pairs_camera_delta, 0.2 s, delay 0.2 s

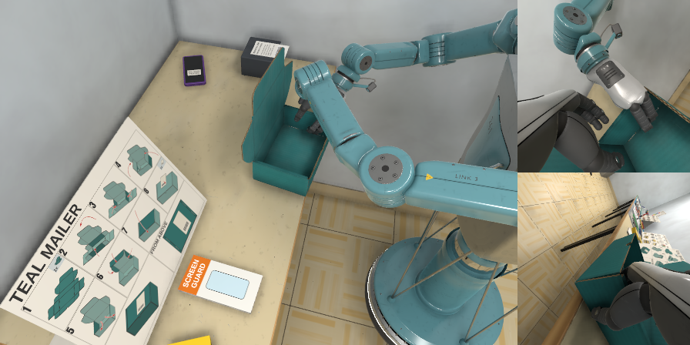R 165 -136 1154, -40 44 81, -35 74 -58, 6, tips 16 41 123, 20 62 124, 4 61 125. L 117 -172 1072, -26 51 82, -36 74 -58, 50, tips 15 -14 124, 21 -79 125, 4 -79 125. Base. Camera 1630, 0 -62 -79

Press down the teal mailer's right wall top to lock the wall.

R: position x=+0 y=-1 z=+0 grip=-6 thumb thumb_x=-1 thumb_y=+5 thumb_z=-2 index index_x=+0 index_y=-1 index_z=-1 middle middle_x=+0 middle_y=-4 middle_z=-1 | L: position x=-4 y=+2 z=+6 rotation rx=+0.2 ry=+1.3 rz=+0.9 grip=+1 thumb thumb_x=+0 thumb_y=+0 thumb_z=+0 index index_x=+0 index_y=+0 index_z=+0 | base forward=+0 left=+0 turn_left=+0.0
